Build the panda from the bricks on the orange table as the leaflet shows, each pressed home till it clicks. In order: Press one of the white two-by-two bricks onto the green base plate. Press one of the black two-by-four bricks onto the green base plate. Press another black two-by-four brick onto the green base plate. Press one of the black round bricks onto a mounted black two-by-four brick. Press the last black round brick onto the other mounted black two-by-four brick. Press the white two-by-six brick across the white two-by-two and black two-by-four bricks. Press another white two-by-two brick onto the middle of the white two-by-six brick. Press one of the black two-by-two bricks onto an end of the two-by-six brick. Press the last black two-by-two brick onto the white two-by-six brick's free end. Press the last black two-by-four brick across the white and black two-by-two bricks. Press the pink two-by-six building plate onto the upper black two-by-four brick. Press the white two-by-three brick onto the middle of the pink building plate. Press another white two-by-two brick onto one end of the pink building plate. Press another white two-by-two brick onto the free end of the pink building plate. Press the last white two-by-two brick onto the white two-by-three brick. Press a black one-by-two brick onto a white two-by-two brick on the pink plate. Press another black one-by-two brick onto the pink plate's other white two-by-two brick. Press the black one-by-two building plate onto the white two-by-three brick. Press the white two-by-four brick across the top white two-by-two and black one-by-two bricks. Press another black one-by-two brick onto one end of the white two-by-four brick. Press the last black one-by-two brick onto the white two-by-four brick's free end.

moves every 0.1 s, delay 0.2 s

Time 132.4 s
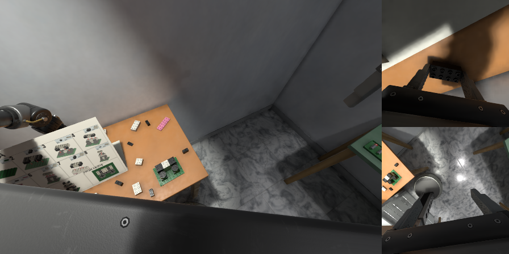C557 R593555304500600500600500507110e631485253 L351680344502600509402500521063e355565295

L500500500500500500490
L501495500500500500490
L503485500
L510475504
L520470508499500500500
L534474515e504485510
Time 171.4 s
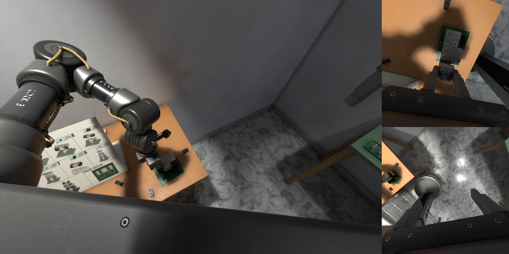C557 R593555304500600500600500507110e631485253 L461651307500600500552500414030e415558337

hold
L499508500
L499515501500499500500
L500517501
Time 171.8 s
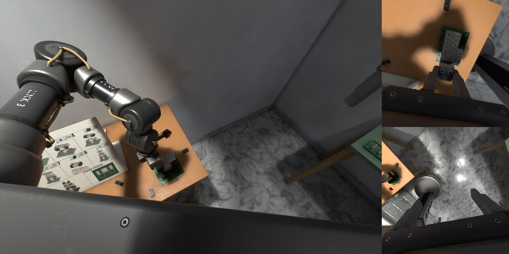C557 R593555304500600500600500507110e631485253 L462651307500600500551500414030e415558337

L502513501
L502508502
L501503502
L501502500
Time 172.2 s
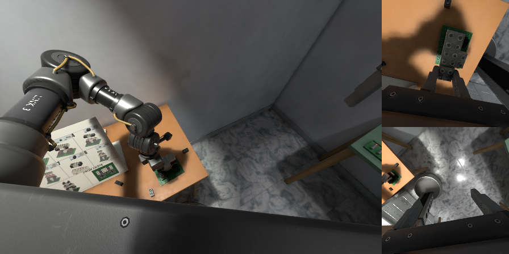C557 R593555304500600500600500507110e631485253 L462657307500600500552500415030e415563336

L500501498
L500501499
L500501501
L500506501
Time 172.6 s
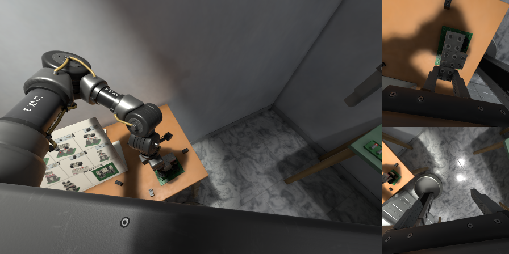C557 R593555304500600500600500507110e631485253 L462657307500600500552500415030e415564336

L500510500
L500510500
hold
hold
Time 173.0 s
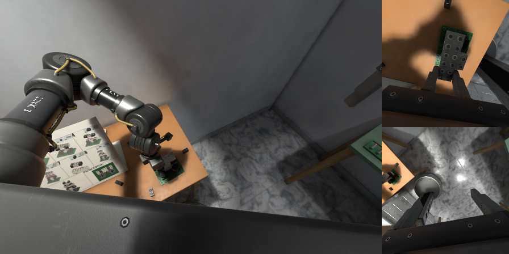C557 R593555304500600500600500507110e631485254 L462658308500600500552500415030e414565337

hold
L500504500
L500501500500500500510
L500500500
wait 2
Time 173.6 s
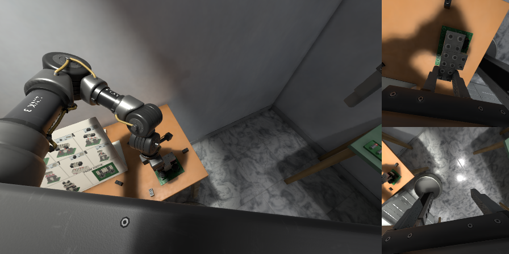C557 R593555304500600500600500507110e631485254 L462658308500600500552500415033e414564336

L500497499
L500489499
L500479501500499500500
L499471504500491500500
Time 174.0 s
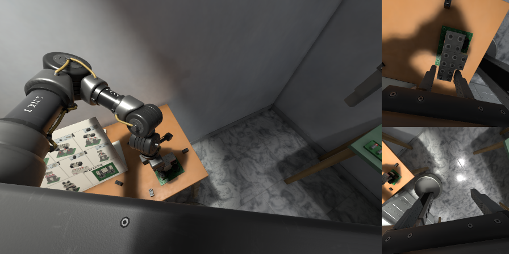C557 R593555304500600500600500507110e631485253 L462658307500600500552500415040e415564336

L499469508500483500500
L498477514500474500500e491474501
L497489518500468500500e490482499
L497497522500465500500
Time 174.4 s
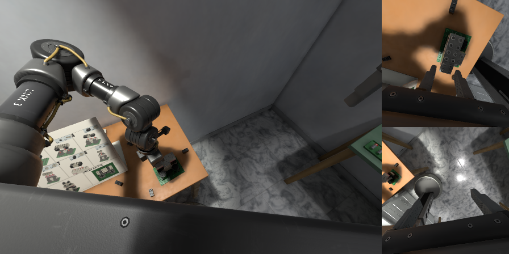C557 R593555304500600500600500507110e631485253 L462648309500600500561500421040e414555337

L497500522499465500500
L497502523499464500500
L496502522500465500500
L496503522500465500500
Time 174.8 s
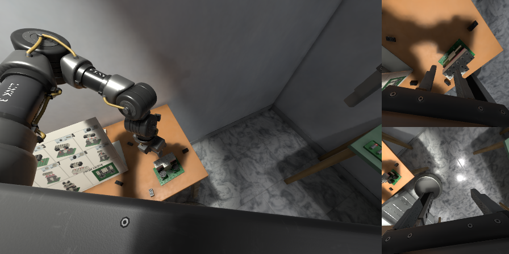C557 R593555304500600500600500507110e631485253 L461645317500600500590500456040e410551337

L496503522500465500500
L496504522500464500500
L496504522500465500500
L495504522500465500500e494501498
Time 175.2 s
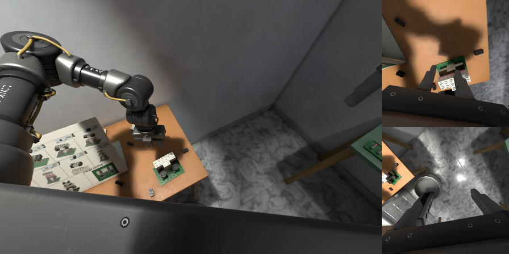C557 R593555304500600500600500507110e631485253 L459646326500600499600500503040e405552335

L495504522500465500500
L494504522499465500500
L494504522499465499500
L493505522500465499500
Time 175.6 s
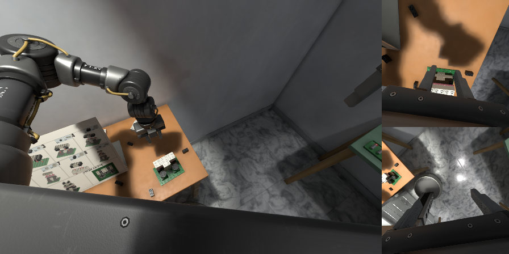C557 R593555304500600500600500507110e631485253 L458648334501600499587500549040e403552334

L493505522500465500500
L492505521500465500500
L492505521500465499500e496505498
L491505521500465499500e494505497
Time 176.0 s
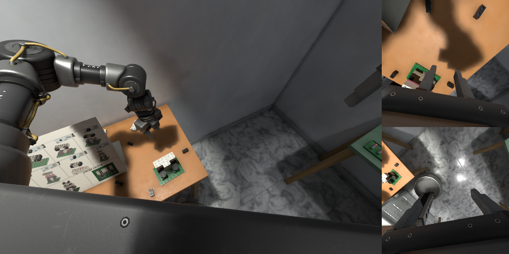C557 R593555304500600500600500507110e631485253 L455650343502600499554500584040e400555333

L490506521500465499500e496504498
L489506521500464499500e495508497
L488506521501464499500e495508497
L487506520501465500500
